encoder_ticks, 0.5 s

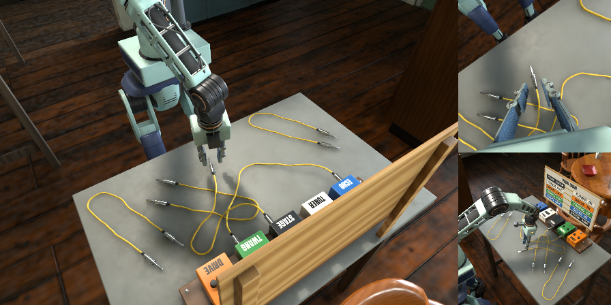R joints 39 46 39 104 -32 53 -145, 467 -62 71, -17 6 -98, 32 95 0, 34. Torso joints 390. Base. Camera 1004 -338 769, -56 35 -75, 55 83 -2
2488,2570,2493,3233,1689,2648,397,34,390,0,0,2048

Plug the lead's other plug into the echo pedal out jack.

2477,2596,2474,3234,1672,2621,409,34,390,0,0,2048
